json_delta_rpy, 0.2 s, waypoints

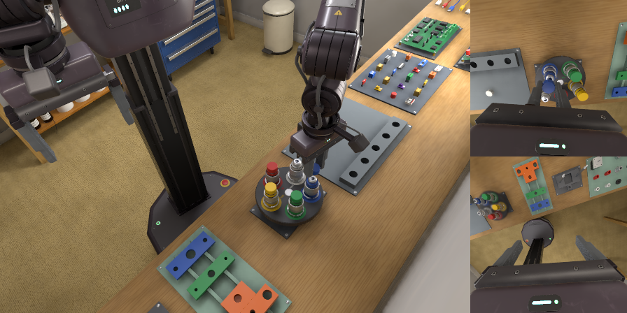R 394 -206 1258, 0 0 -100, 0 -100 0, 110. L 504 162 998, 0 0 -100, 3 -100 0, 25. Base. Camera 813 -184 1581, -58 29 -76, 55 83 -10

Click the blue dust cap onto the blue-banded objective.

{"right": {"position": {"x": -0.2, "y": 0.1, "z": -0.5}, "rotation": {"roll": 0.0, "pitch": 0.1, "yaw": 0.0}}, "left": {"position": {"x": 3.1, "y": -4.2, "z": -1.7}, "rotation": {"roll": -0.1, "pitch": -0.1, "yaw": 0.0}, "grip": 0.00}}
